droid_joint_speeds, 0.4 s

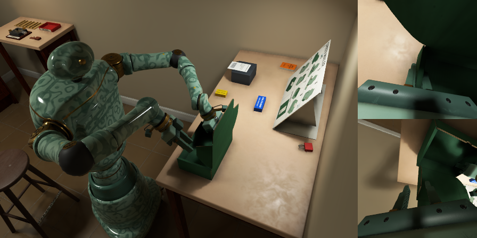R joints 127 26 -108 112 -132 83 44, 546 -67 215, 62 6 -78, -34 92 -19, 40. L joints 90 38 -97 94 73 -69 78, 622 172 24, 53 -8 -85, -16 -99 0, 9. Torso joints 293. Base. Camera 810 -661 983, -31 65 -69, 94 33 -12

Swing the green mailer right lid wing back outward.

[-0.05, -0.28, 0.11, -0.27, -0.10, 0.42, 0.82, 0.64, 0.00, 0.00, 0.00, 0.00, 0.00, 0.00, 0.00, 0.94, 0.000, 0.000, 0.000, 0.000]
